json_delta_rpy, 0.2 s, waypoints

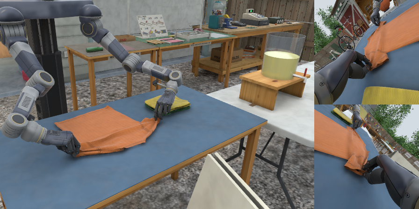R 617 -222 24, 14 31 -94, 40 85 34, 0, tips 18 47 122, 28 54 125, 6 53 124, -10 43 56, -22 42 51. L 616 250 25, 13 -31 -94, -39 86 -34, 0, tips 19 -53 119, 28 -59 126, 5 -42 118, -10 -43 56, -22 -41 51. Base. Camera 1480 -600 639, -66 63 -41, 68 73 3

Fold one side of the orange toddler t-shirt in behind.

{"right": {"position": {"x": -4.1, "y": 3.5, "z": -2.9}, "rotation": {"roll": -0.7, "pitch": 0.2, "yaw": 0.0}, "thumb": {"thumb_x": 3.2, "thumb_y": 31.8, "thumb_z": -20.3}, "index": {"index_x": -9.1, "index_y": -18.0, "index_z": -9.2}, "middle": {"middle_x": -1.3, "middle_y": -16.1, "middle_z": -9.7}, "ring": {"ring_x": -0.2, "ring_y": -0.5, "ring_z": 0.4}, "little": {"little_x": 0.3, "little_y": 0.0, "little_z": 0.0}}, "left": {"position": {"x": -3.9, "y": -3.5, "z": -2.8}, "rotation": {"roll": 0.8, "pitch": 0.3, "yaw": -1.2}, "thumb": {"thumb_x": 1.9, "thumb_y": -24.7, "thumb_z": -17.3}, "index": {"index_x": -8.5, "index_y": 23.2, "index_z": -10.7}, "middle": {"middle_x": 0.1, "middle_y": 3.6, "middle_z": -2.9}, "ring": {"ring_x": -0.1, "ring_y": -0.2, "ring_z": -0.3}, "little": {"little_x": 0.5, "little_y": 0.5, "little_z": 0.6}}, "base": {"forward": 0.1, "left": 0.0, "turn_left": 0.0}}
